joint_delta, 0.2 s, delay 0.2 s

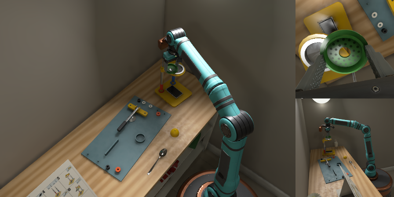R joints 2 6 76 1 96 -4, 713 -16 308, 5 2 -100, -3 100 2, 70. Base. Camera -181 640 1347, 56 -31 -77, -49 -87 0

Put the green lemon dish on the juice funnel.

R548534483486509499488 B500500500
